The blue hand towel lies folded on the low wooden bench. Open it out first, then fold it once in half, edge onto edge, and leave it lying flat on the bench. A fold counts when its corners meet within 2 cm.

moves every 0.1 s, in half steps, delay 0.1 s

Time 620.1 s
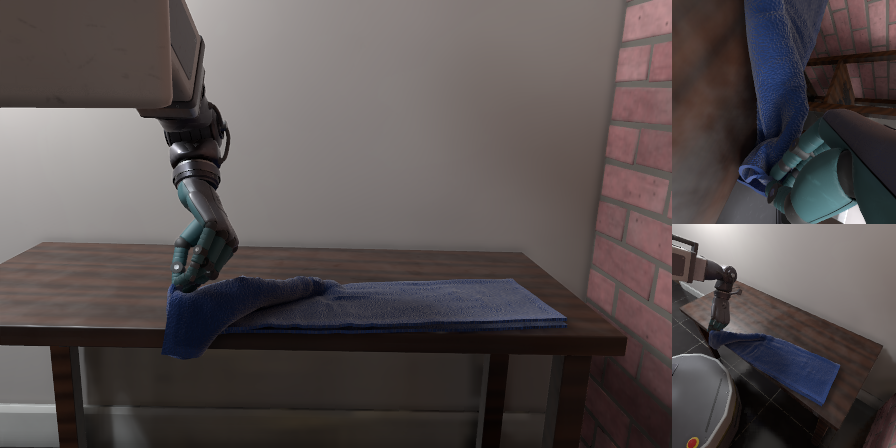C513 R451565423456578455588528462000t518541621i521556621m505551619r487558619l472575608e447502433

R466506555518492497500
R468510557515492497500
R471510559514492499500
R475512560514494499500
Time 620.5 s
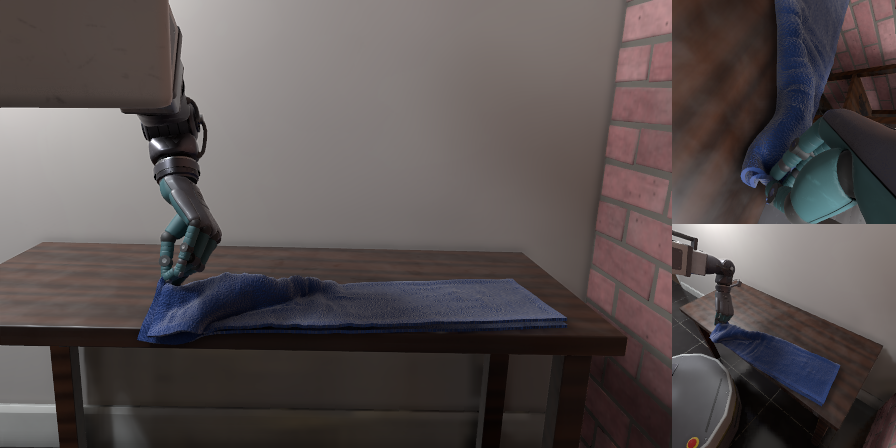C513 R444567436461584462591529470000t518541621i521556621m505551619r487558619l472575608e439502438

R478514557516496500500
R480514551516498500500
R486510541513500500500
R493506523
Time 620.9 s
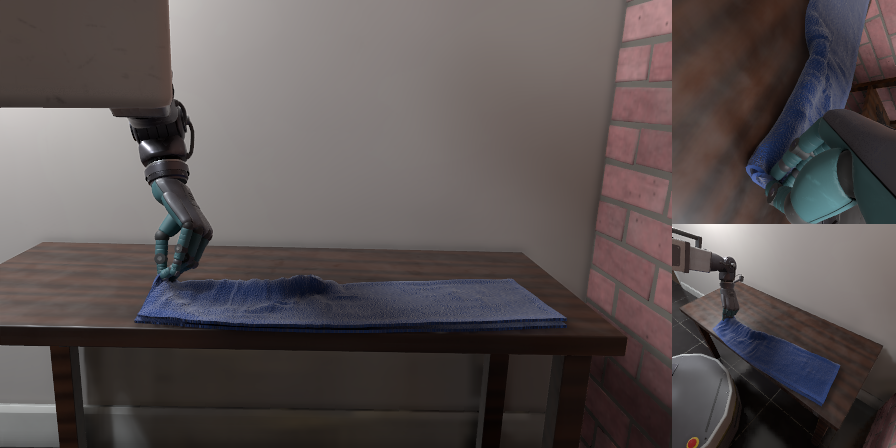C513 R439570448463588469592531477000t518541621i521556621m505550619r487558619l472575608e434503445

hold
hold
hold
hold
R502498501t499500499i500499500m499506503r500502500l500494500
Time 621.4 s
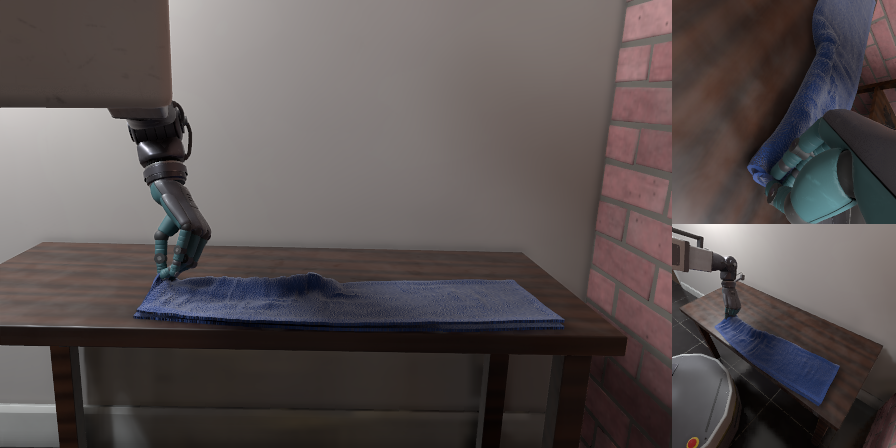C513 R438570451463588472592532478000t518541621i521556621m505550619r487558619l472575608e433503446

Rt496489501i500509502m499516505r500506500l500491500
R503496500t496484500i500514502m499521504r500509500l500496500
R501494498t497484500i500515501m500515501r500509500l500503500
R501490498t500489500i500510500m500509499r500510500l500507500
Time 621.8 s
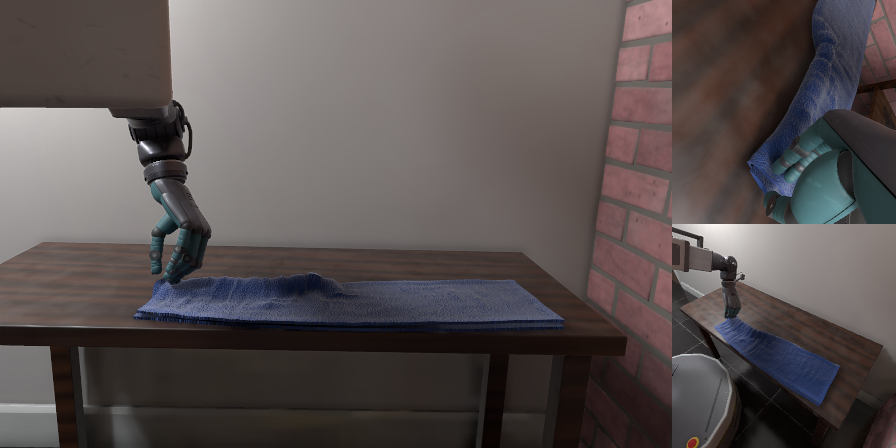C513 R438570451463588472592532478023t515529622i521566623m504568624r487565619l472569608e433503446

R502488501t501495500m500503499
R502484501i500501500
R504476501500498500500
R516464509500488497500
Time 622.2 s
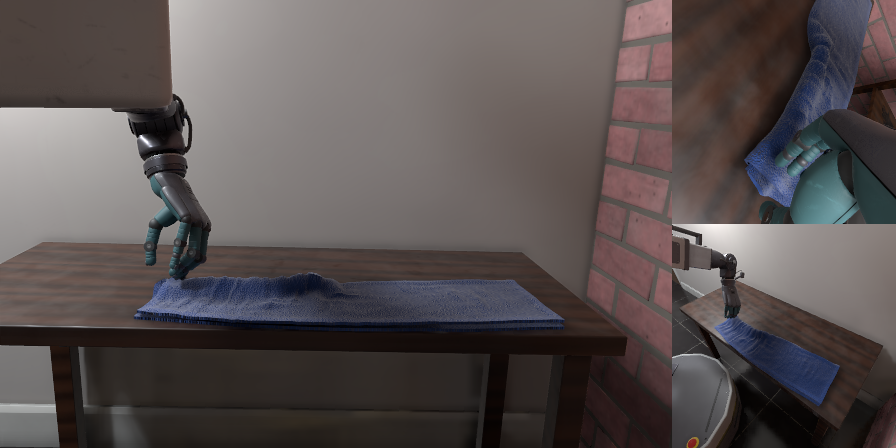C513 R438567451463588472592532478036t515522622i521573623m504573623r487574619l472575608e433501446

R533454517501476496500
R552450525504468495500
R569450527504462495500
R587462527504460495500
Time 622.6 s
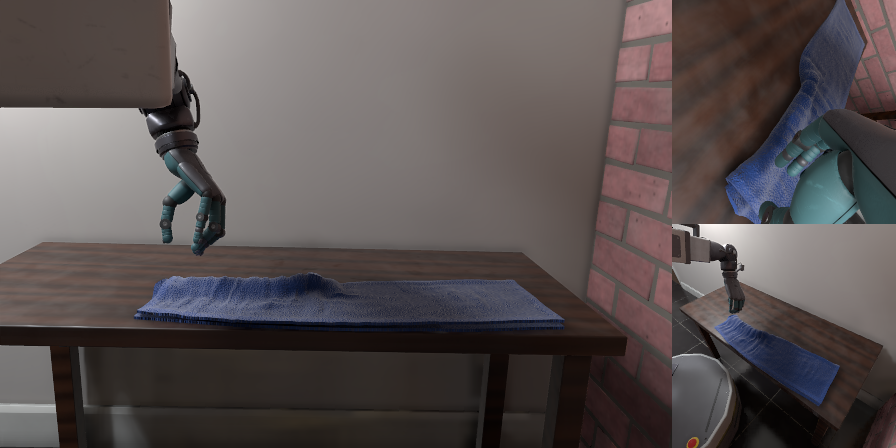C513 R446558455470590467595530495036t515522622i521573623m504573623r487574619l472575608e436494447

R601476523505460494500
R607486522507462495500
R608488521507462495500
R611488520507462495500
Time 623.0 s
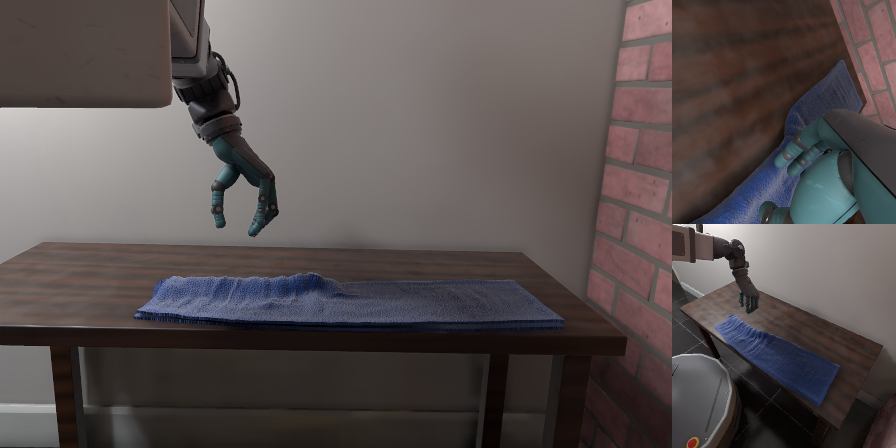C513 R466553460483591463594527523036t515522622i521573623m504573623r487574619l472575608e448489446

R611488517507462495500
R610492509508462496500
R609496498508462496500
R608502481510462498500
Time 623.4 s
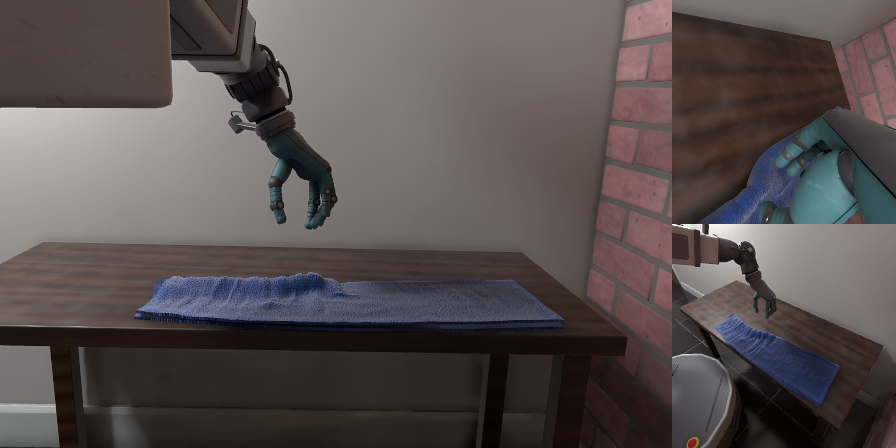C513 R489551463494593464584524548036t515522622i521573623m504573623r487574619l472575608e464487443

R606508467510462501500
R607512460510462501500
R607512457511462499500
R607510457513462500500
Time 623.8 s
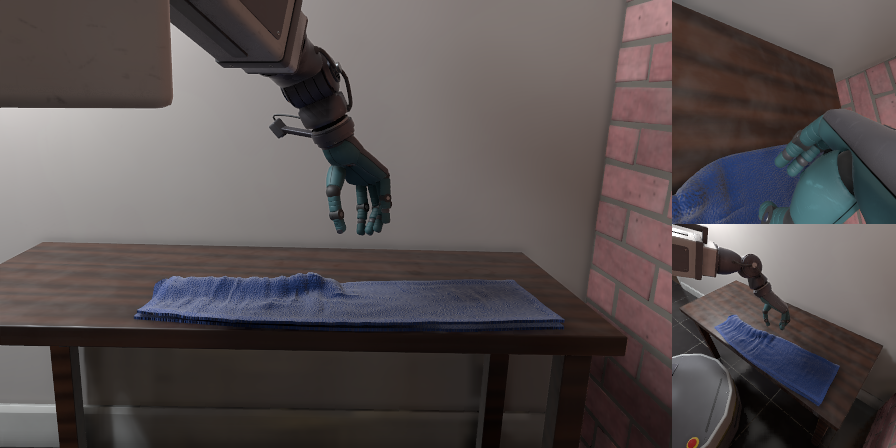C513 R511552457503595470568521571036t515522622i521573623m504573623r487574619l472575608e482487431

R607510457513462500500
R607512457514464499500
R605514455514464499500
R604520454514462499500
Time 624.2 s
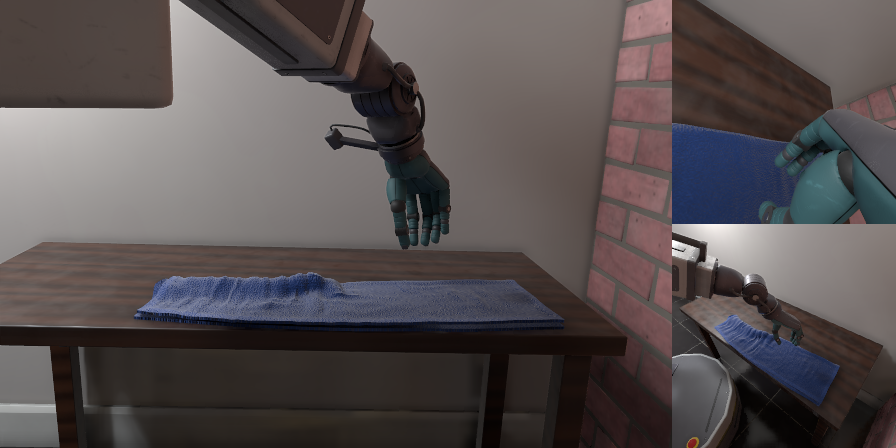C513 R533555448508598480546514588036t515522622i521573623m504573623r487574619l472575608e502490417

R600528453514460499500
R598534452513460500500
R594538451514462502500
R590540453514464502500
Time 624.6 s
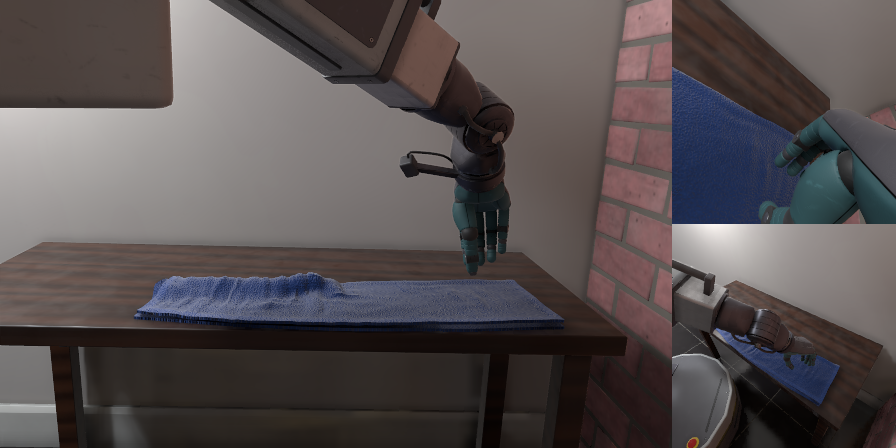C513 R553561439511599493520505598036t515522622i521573623m504573623r487574619l472575608e525497404

R584538456513466500500
R572532464510470501500
R556524471507478501500
R530512483503488500500
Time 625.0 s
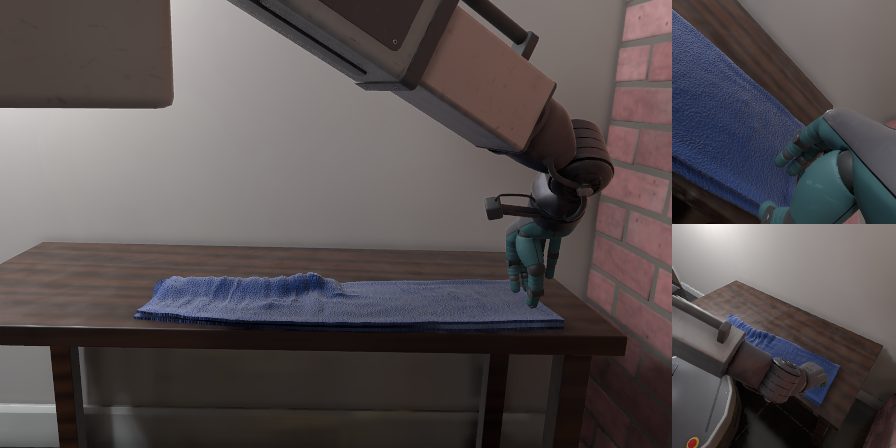C513 R569568431510599505497496600036t515522622i521573623m504573623r487574619l472575608e547506393

R510504495501496498500
R500500500
R500500500500500500500
hold
R502504501
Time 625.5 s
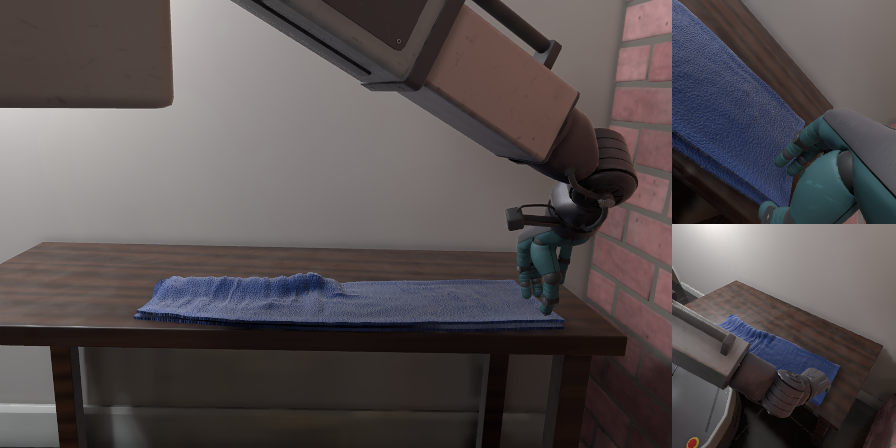C513 R572569429510599506494494600036t515522622i521573623m504573623r487574619l472575608e552508390

R500518503499498502500
R499530507500496500500
R500532506
R500524503
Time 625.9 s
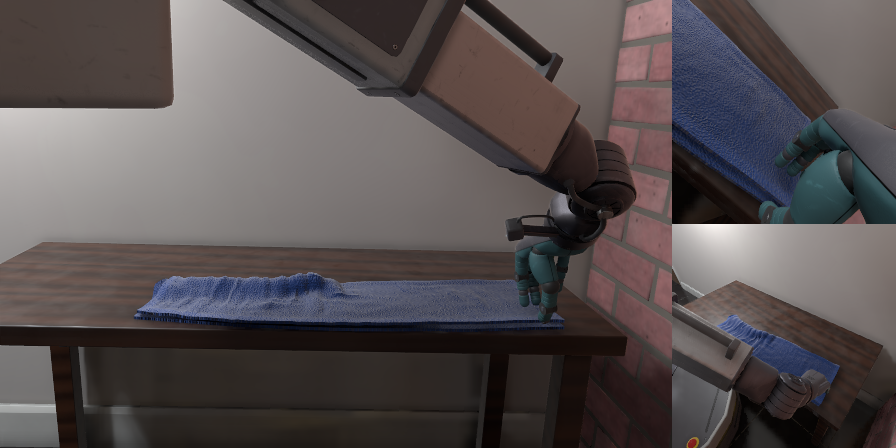C513 R571573430510599506492494600036t515522622i521573623m504573623r487574619l472575608e553511391

R502514501
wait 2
R500500500
Ri500501500
R500502500
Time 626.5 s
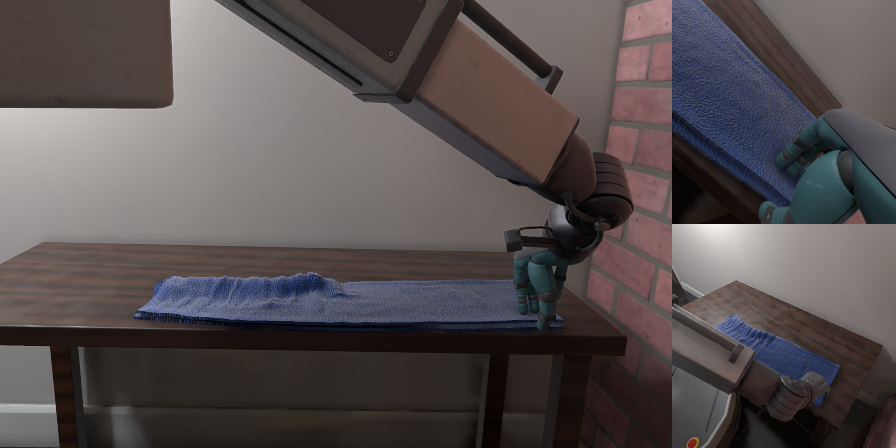C513 R571575430510599507492494600036t515522622i521573623m504573623r487574619l472575608e553514392

R500504500
Rt500501500
hold
hold
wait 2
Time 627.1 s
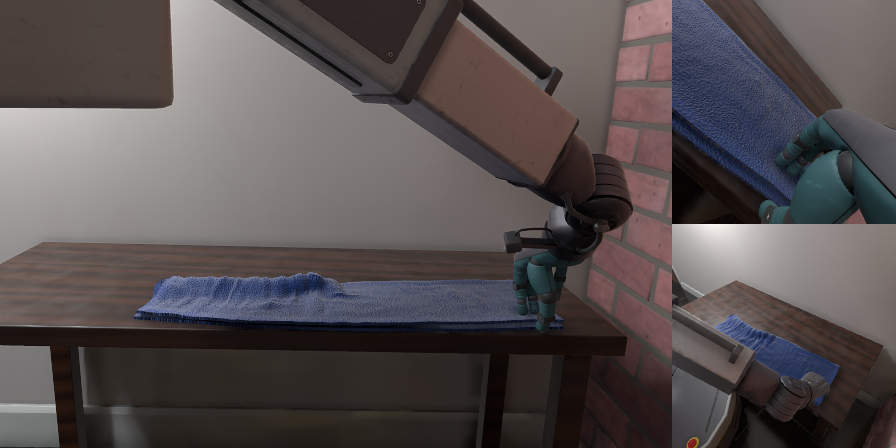C513 R571576430510599507492494600036t515522622i521573623m504573623r487574619l472575608e553514391

R500504500
hold
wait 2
Rt501514500i501493500m500493501r499493501
Rt503524497i501491499m500491500
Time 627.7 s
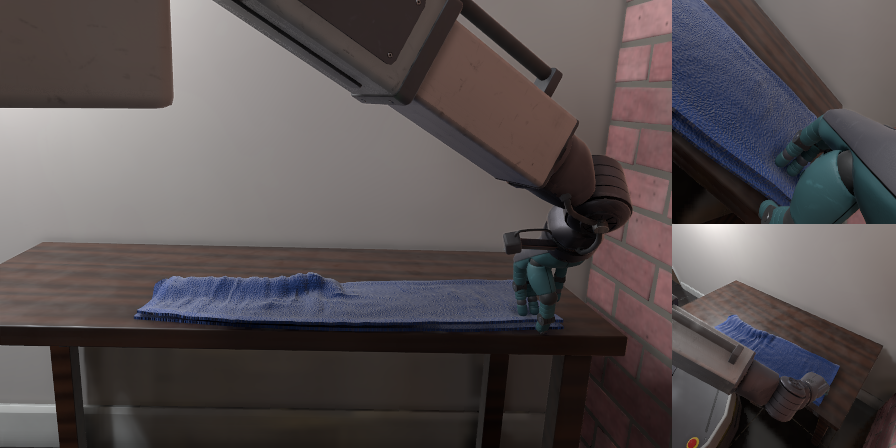C513 R571576430510599507492494600035t515523622i521573623m504573623r487573619l472575608e553515391

Rt503524496i501490499m500490499r500493501
Ri500489499m500489498r501491500
Ri499490498m501489497r501491499
Ri499487497m501489497
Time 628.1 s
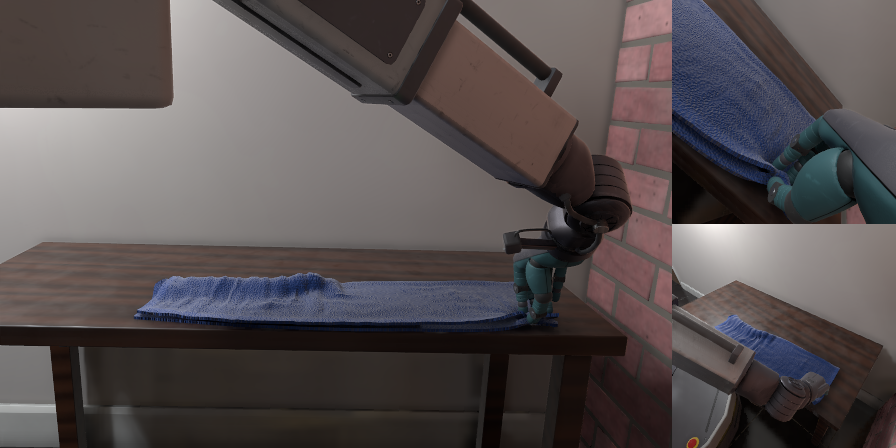C513 R571576430510599507492494599003t519544620i522564623m504562622r487562620l472575608e553515391

Ri499485495m501489496
Ri499487496m500491497
Ri499488496
hold
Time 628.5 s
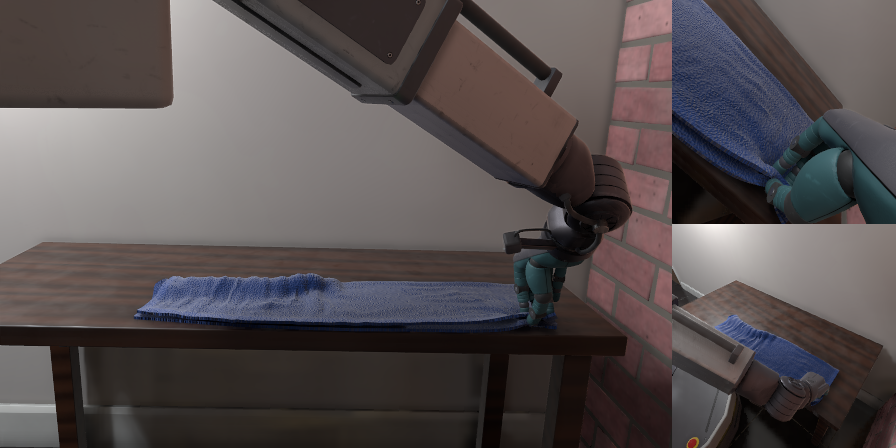C513 R571576430510599507492494599000t519542621i521559622m504554621r488558619l472575608e553515391

hold
R502488501
R502474501
R502460504
R502452507
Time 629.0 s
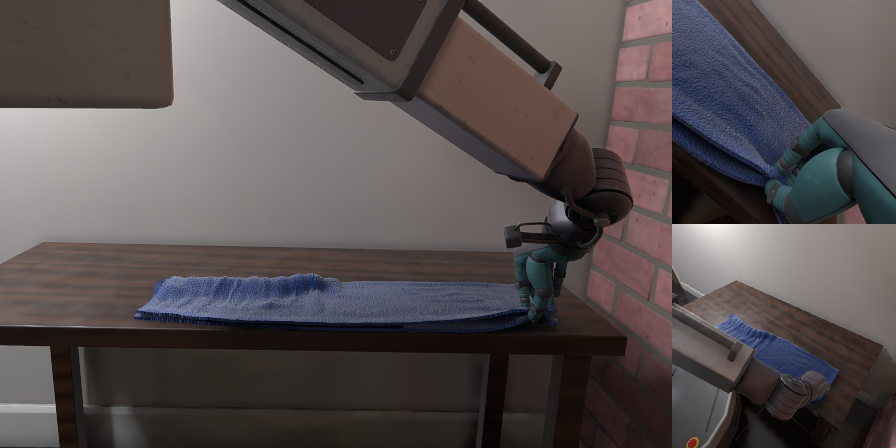C513 R571574430510599506492494600000t519541621i521558621m504553621r488558619l472575608e553512392

R501454508
R498462509
R500476506
hold
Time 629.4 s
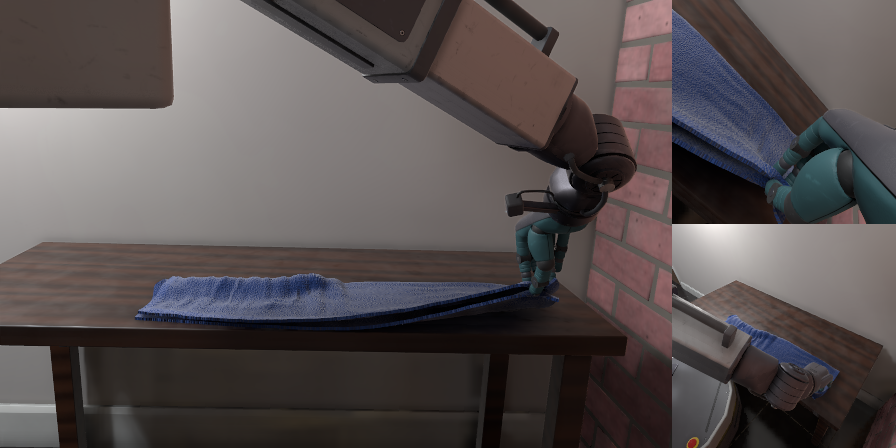C513 R571564432510599506492494600000t519541621i521558621m504553621r488558619l472575608e552504393

hold
hold
hold
R501518498
R502536494
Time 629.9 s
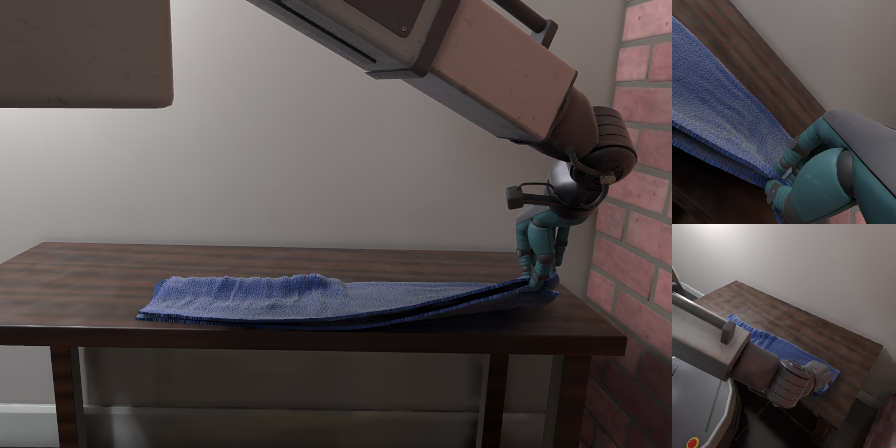C513 R571563432510599506492494600000t519541621i521558621m504553621r488558619l472575608e552503393

R502544491
R501542493
R501536493
R500528494
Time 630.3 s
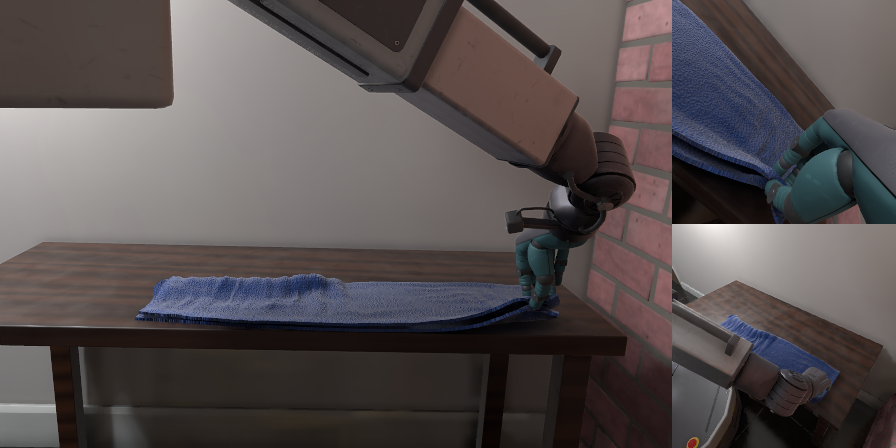C513 R571571431510599507492494600000t518541621i521558621m504553621r488558619l472575608e553510392

R501514496
hold
hold
hold
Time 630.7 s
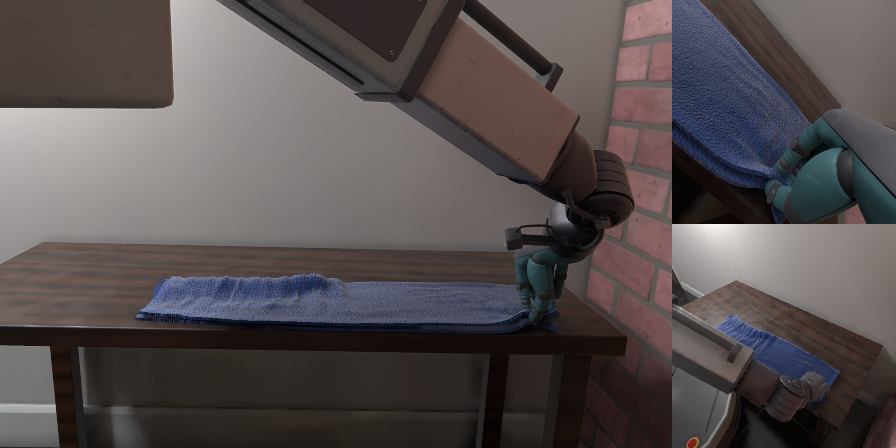C513 R571575430510599507492494600000t518541621i521558621m504553621r488558619l472575608e553514391

Rt496489501i500506502m500512503r500506500l500491500
Rt495484501i500511502m500518503r500508500l501494500
Rt495482501i500512502m501519502r500508500
Rt499493500i500505500m500506500
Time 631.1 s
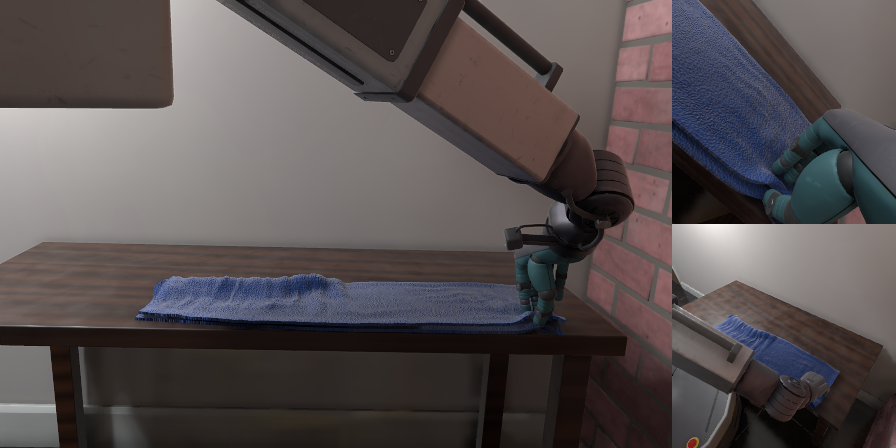C513 R571575430510599506492494600021t515530622i521566623m504567623r488564619l472569608e553513391

Rt501501500i500500499m500498500
Rm500496500
Ri500499500
hold
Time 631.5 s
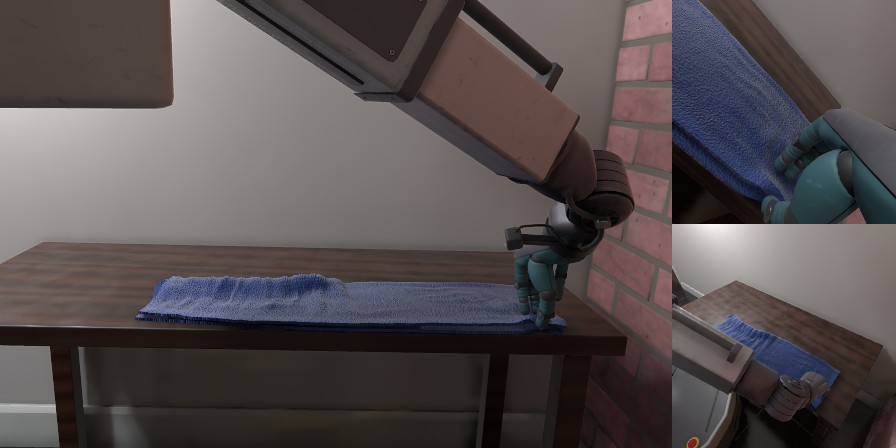C513 R571575430510599506492494600025t515527622i521568623m504568623r488567619l473569608e553513391

hold
hold
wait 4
R494500498499504502500t500497500i500503500m500503500r500504500l500503500
R488500493499506502500t500494500i500506500m500505500r500506500l500504500
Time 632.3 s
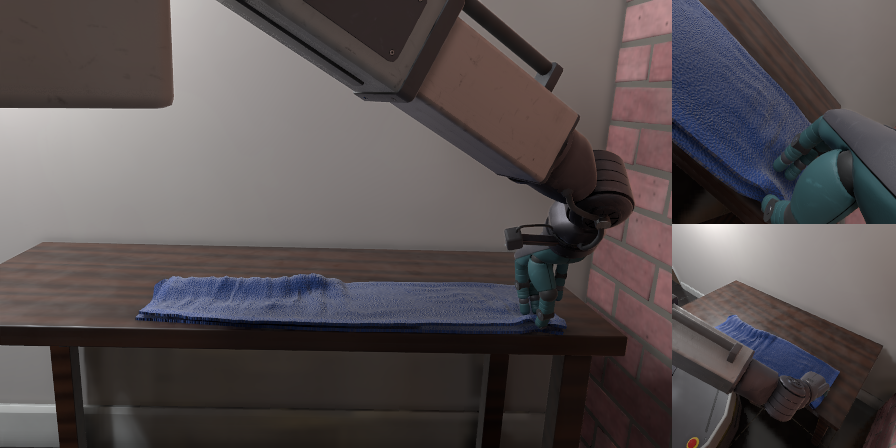C513 R571575430510599506492494600025t515528622i521567623m504568623r488568619l473569608e553513391

R482500493500506500500
R480502496l500502500
R482504500l500502500
R487504500l500502500
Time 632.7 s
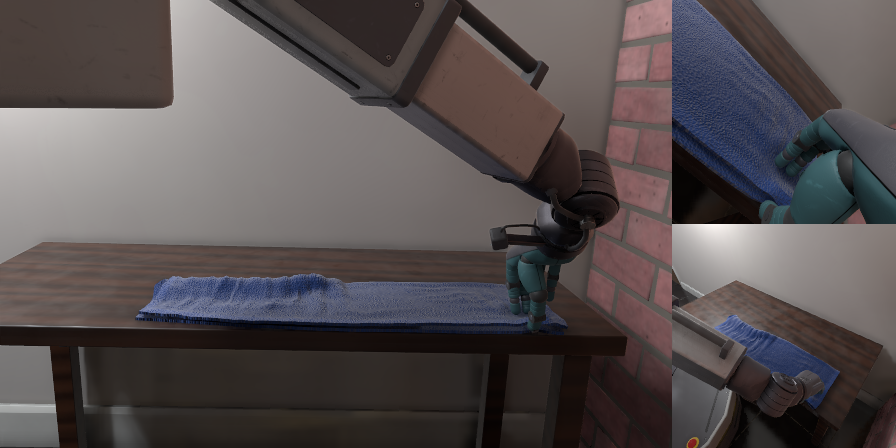C513 R567575429510599506495495600035t515522622i521573623m504573623r487573620l473574608e549513390

R494504500
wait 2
R500500500
Rt501508500i500493500m500494500r500494500
Rt503524497i501493500m499492501r500492501
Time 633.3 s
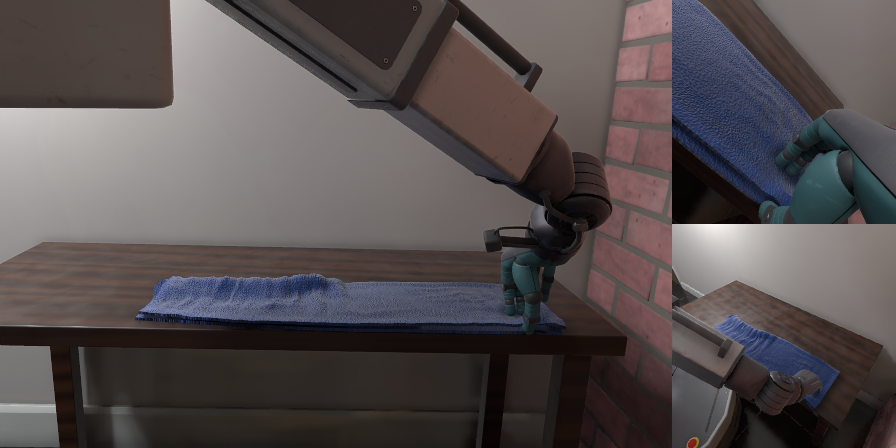C513 R566575429510599506495495600036t515522622i521573623m504573623r487573620l473575608e547514390

Rt504525496i501489499m499492500r500492500
Ri500487498m500490499r500492500
Ri499487497m501489498
Ri499486496m501489497
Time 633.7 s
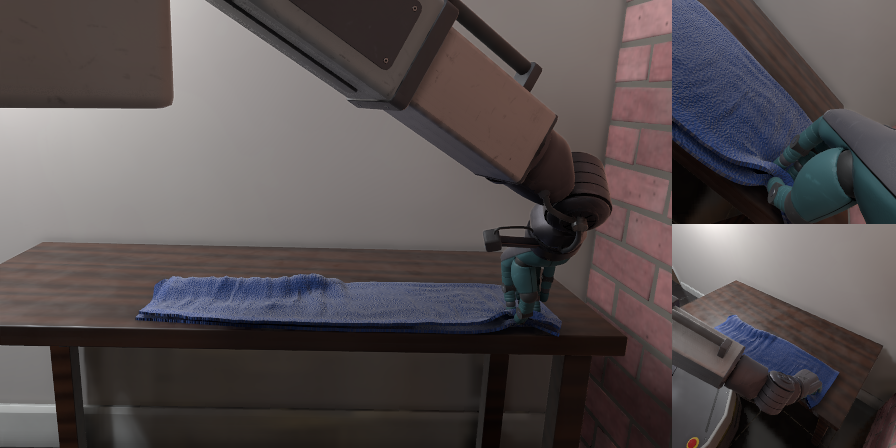C513 R566575429510599506495495600003t518544620i522563623m503563624r487564620l473575608e547514390

Ri499486496
hold
hold
hold
R500480503i499489496
